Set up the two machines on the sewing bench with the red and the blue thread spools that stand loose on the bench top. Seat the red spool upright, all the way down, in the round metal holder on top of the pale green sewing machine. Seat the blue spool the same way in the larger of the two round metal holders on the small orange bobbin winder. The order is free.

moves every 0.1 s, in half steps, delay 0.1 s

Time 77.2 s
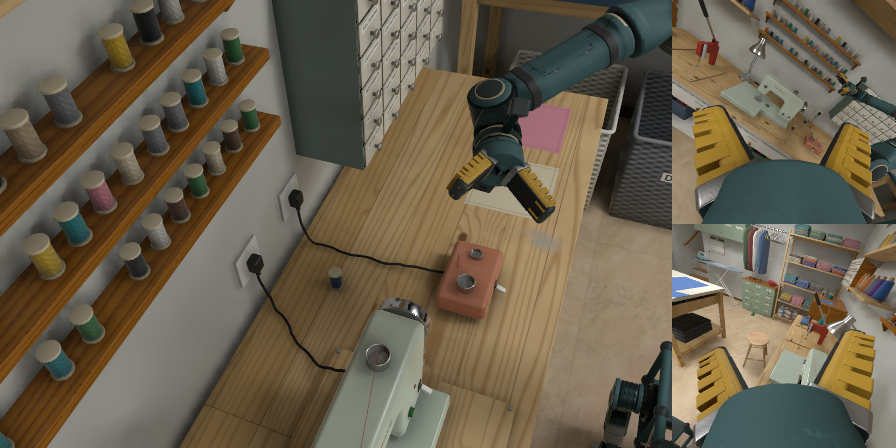C548 R545651397490507401408462506087e628632472 L666661290402507519515459590087e750602333

hold
R496508506500504498500
R489520511502512492500
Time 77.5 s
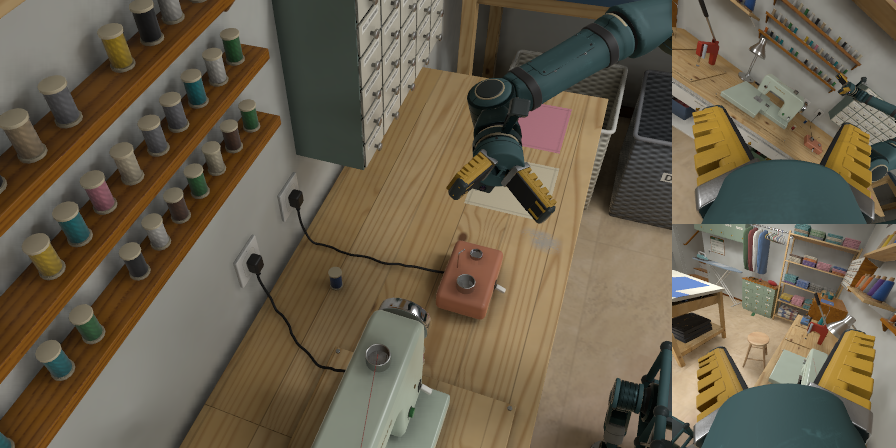C548 R545651397490507401408462506087e628632472 L666661290402507519515459590087e750602333

R483534521503520488500
R476546529505528484500
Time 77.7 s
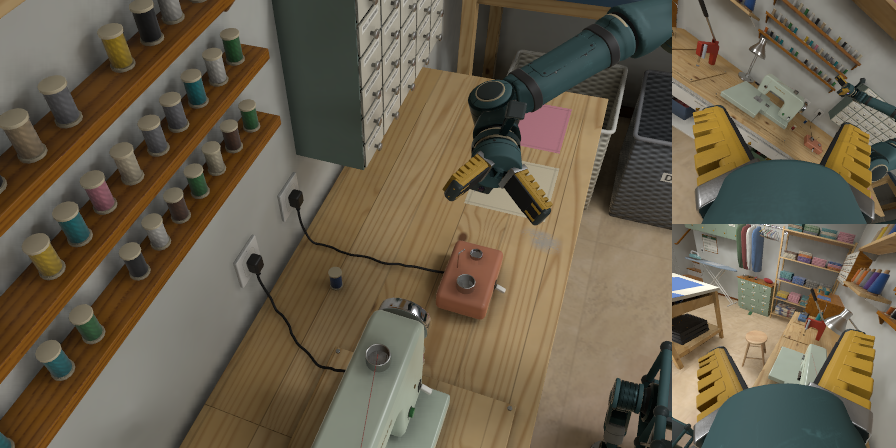C548 R543654399485508402407466511087e629632472 L666661290402507519515459590087e750602333

R472556535505532480500
R470558536507532480494
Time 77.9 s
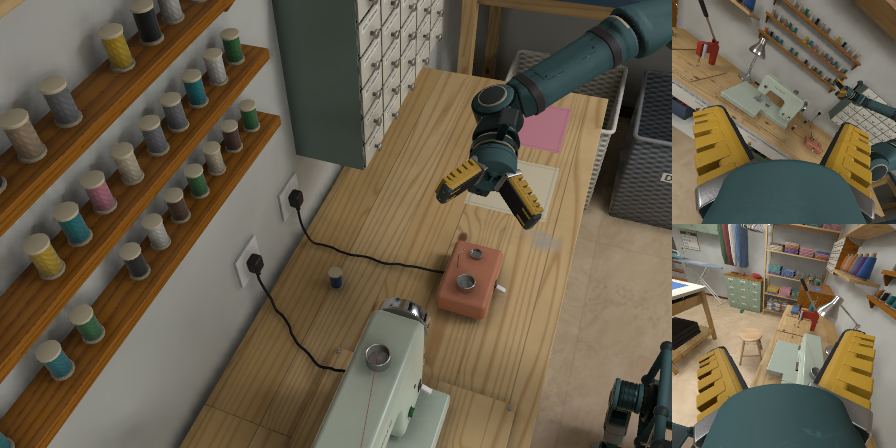C548 R540660402475511404407471521087e630631472 L666661290402507519515459590087e750602333

R470558534507532480500
R472556535507534480493
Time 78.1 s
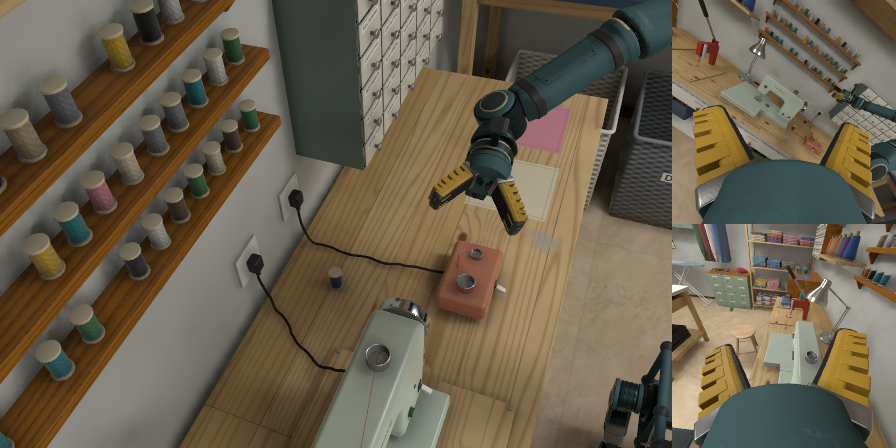C548 R537666406465515408408478531081e631631471 L666661290402507519515459590087e750602333

R472556537505534478500
R472556537505534480493
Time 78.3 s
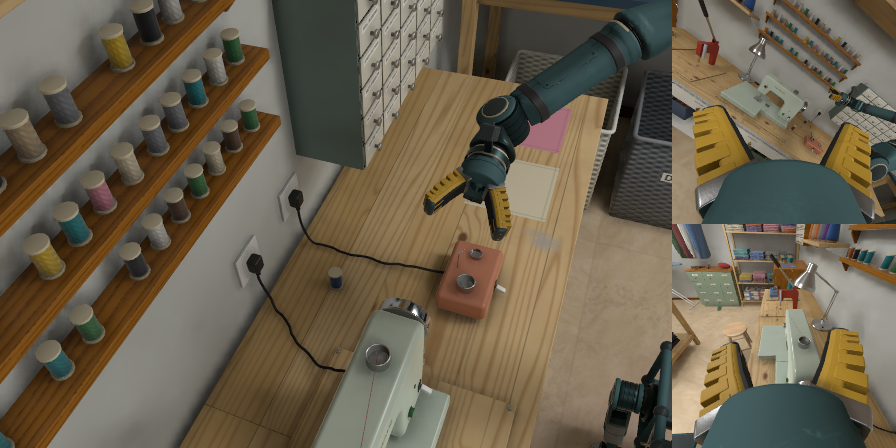C548 R534672410455520413411484543075e632630471 L666661290402507519515459590087e750602333

R470556534507532480500
R470558534507534480492
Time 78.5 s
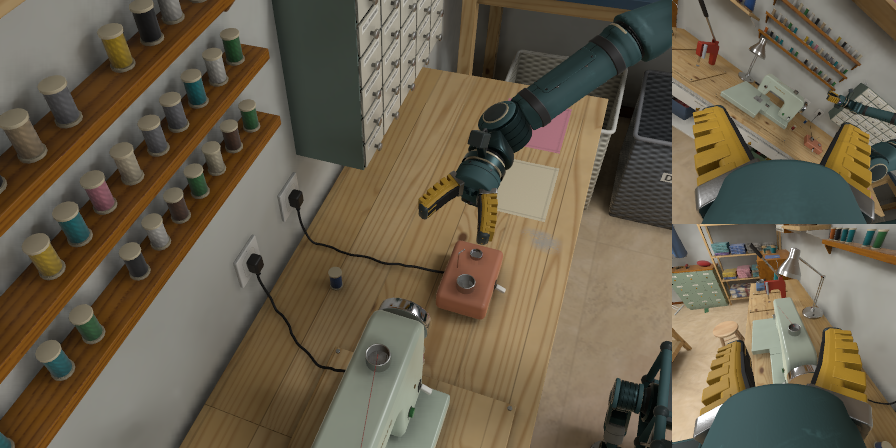C548 R531678414446525420416490553069e632630471 L666661290402507519515459590087e750602333

R472556535507534480500
R472556537507534480493
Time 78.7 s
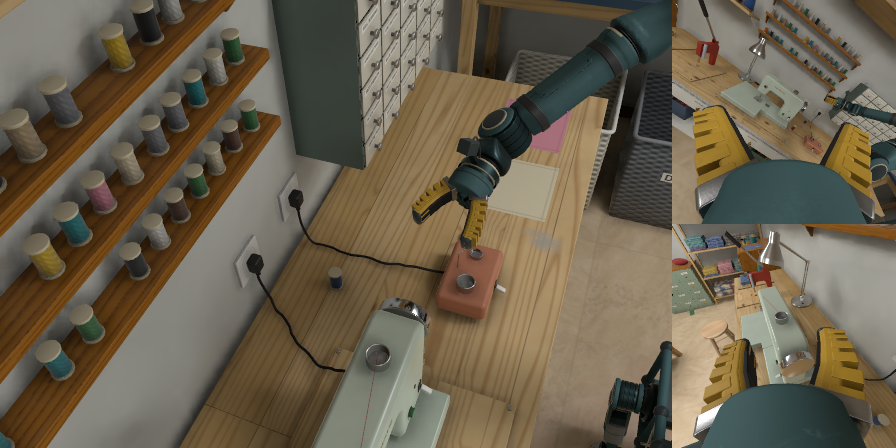C548 R528685418439531427423494563062e631630471 L666661290402507519515459590087e750602333

R472556537505532480500
R472556535505532480500
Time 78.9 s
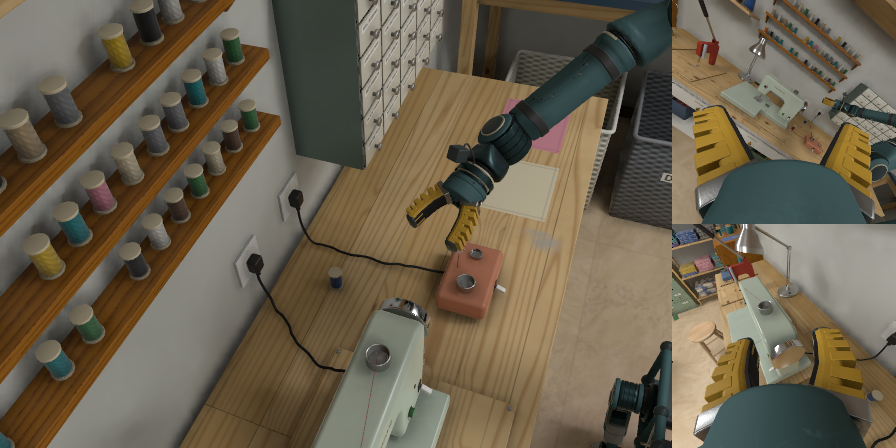C548 R525691422433538436431499572057e629630471 L666661290402507519515459590087e750602333

R472556535507534480500
R472556535507534478500
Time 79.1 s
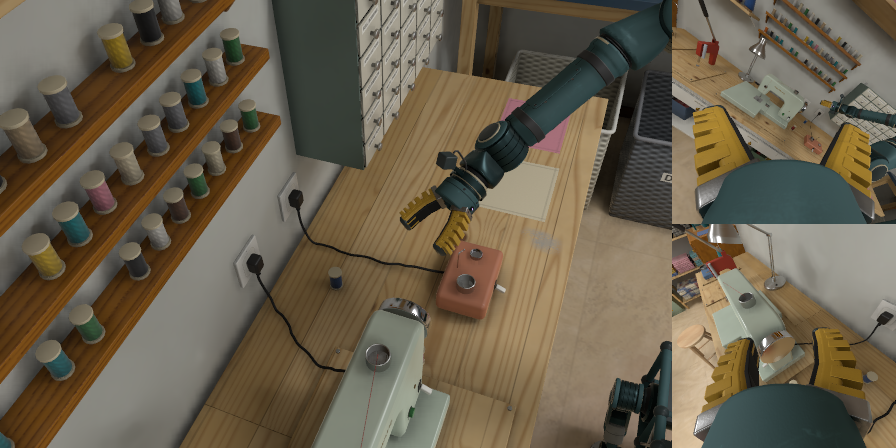C548 R522697426429544445440502580056e627631471 L666661290402507519515459590087e750602333

R472556537507534480500
R470556536507534480500
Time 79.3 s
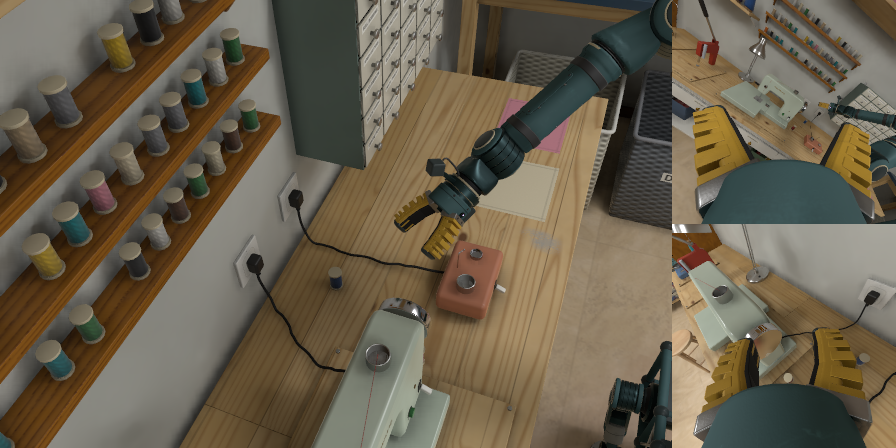C548 R519703430426551455451505587056e624633472 L666661290402507519515459590087e750602333

R472556537505534480500
R472556535505532480500
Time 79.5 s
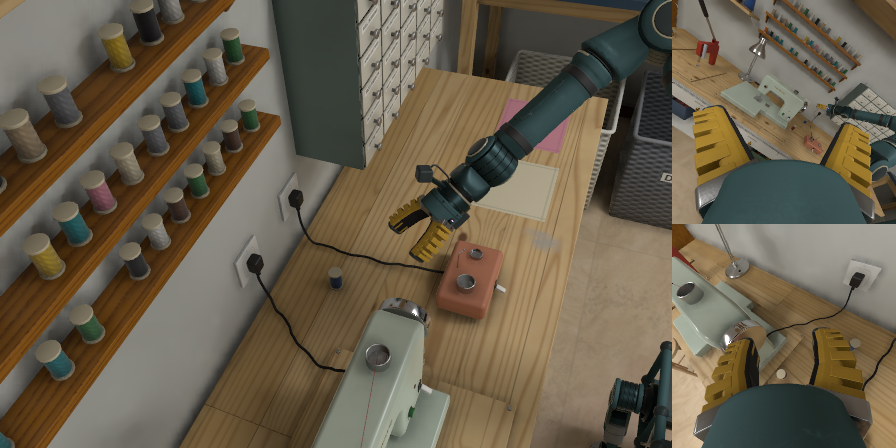C548 R516710434425557466463506593056e621637473 L666661290402507519515459590087e750602333

R472556535507532480500
R472556535507534480500e456522494
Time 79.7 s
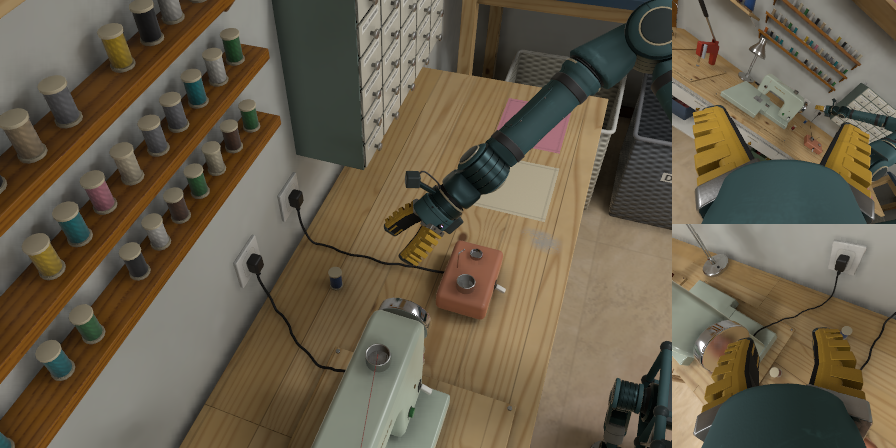C548 R513716438426563475474507596056e618641474 L666661290402507519515459590087e750602333

R472556535505534480500e453520489
R472556537507534480500e449522487
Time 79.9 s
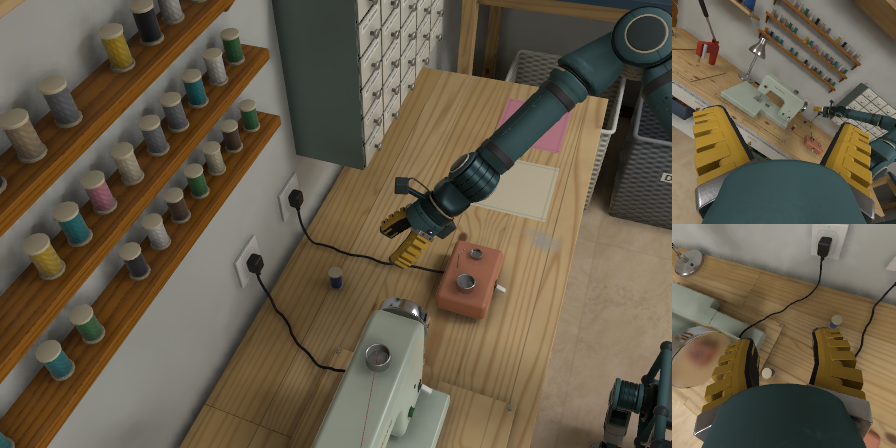C548 R510722442429569486487506599056e613643474 L666661290402507519515459590087e750603333

R472556537507534478500e447524485
R472556535505532478500
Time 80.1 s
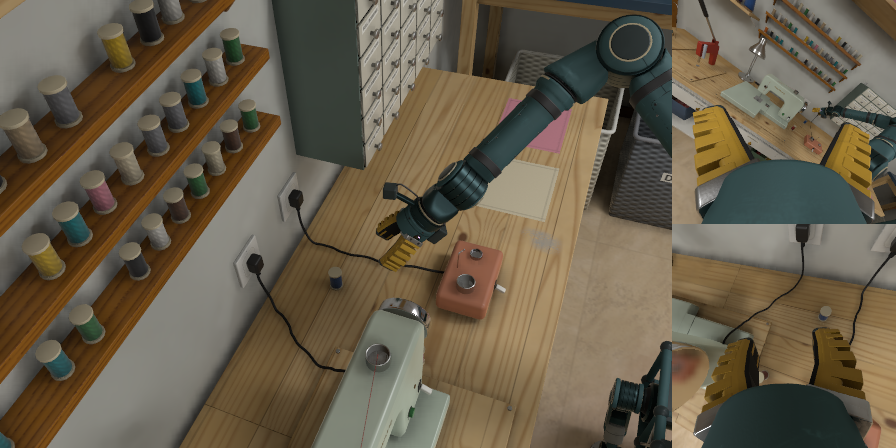C548 R507728446433574497500505600056e608646473 L666661290402507519515459590087e750602333

R470562538505528482500
R463572546505524486500
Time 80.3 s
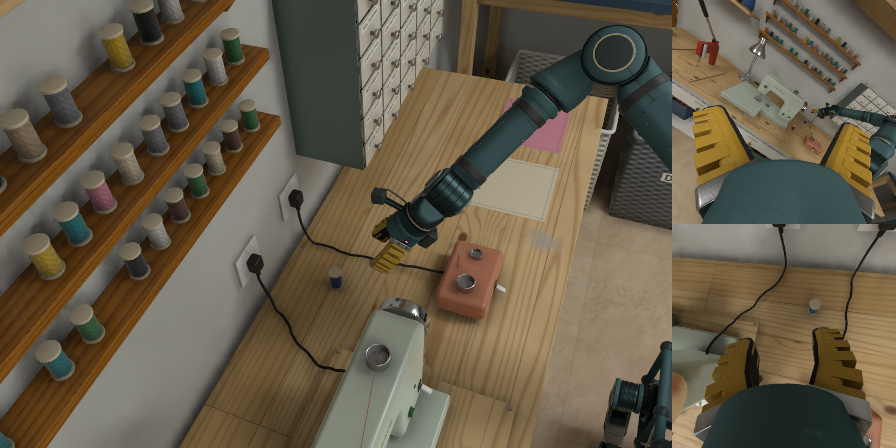C548 R504734449439579505512503599056e602649471 L666661290402507519515459590087e750602333

R459582550503516490500
R457586550
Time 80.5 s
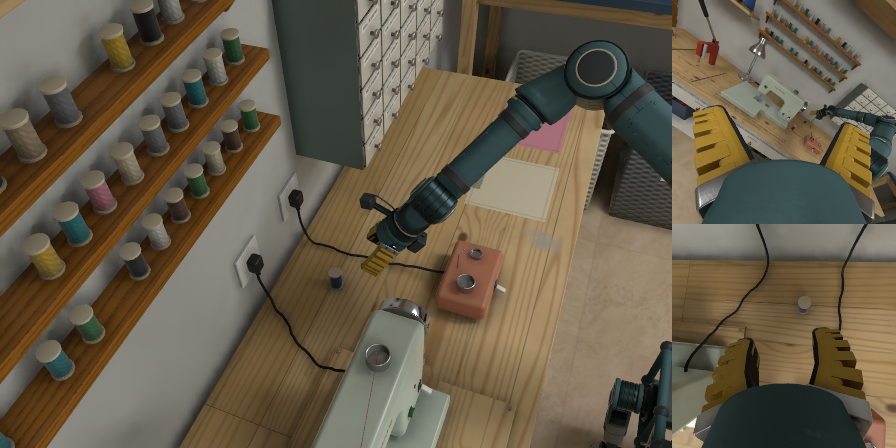C548 R500743455444582511520501598056e596655471 L666661290402507519515459590087e750602333

R462580544502502500500
R468570534
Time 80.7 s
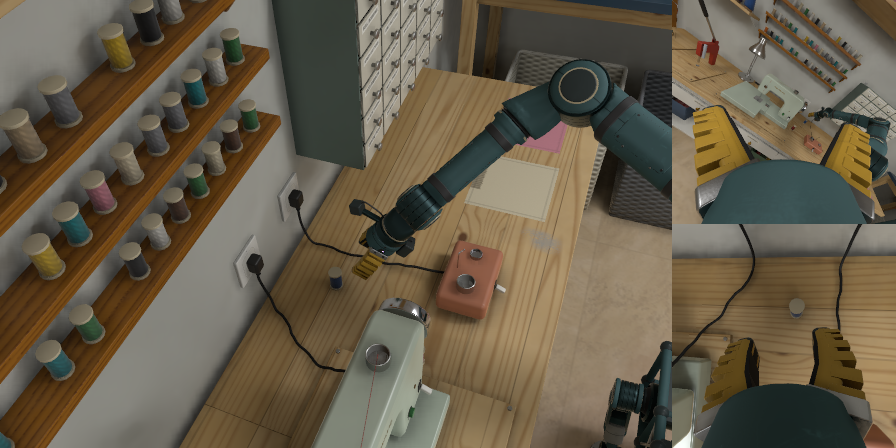C548 R495752460445583512521501598056e592664471 L666661290402507519515459590087e750602333

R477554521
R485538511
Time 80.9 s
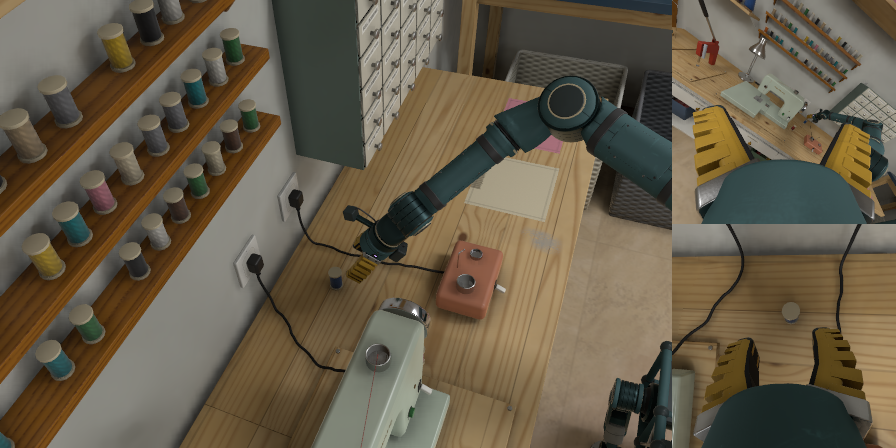C548 R492759463445583512522500598056e589672471 L666661290402507519515459590087e750602333

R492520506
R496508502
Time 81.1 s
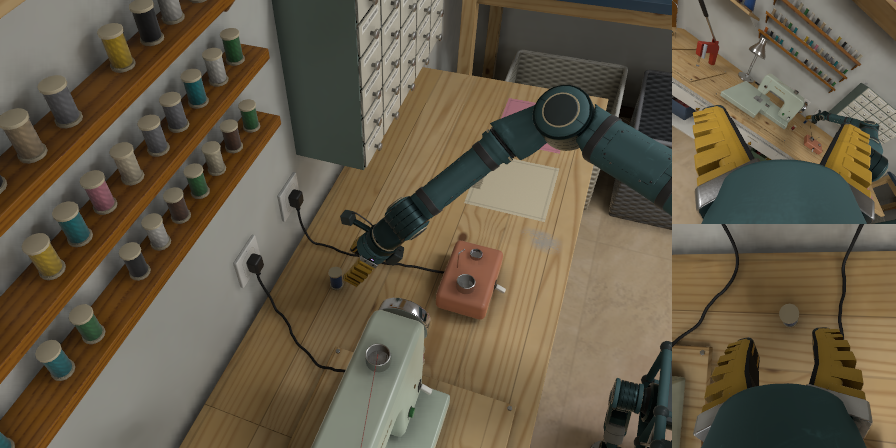C548 R491763464445583512522500598056e588676470 L666661290402507519515459590087e750602333

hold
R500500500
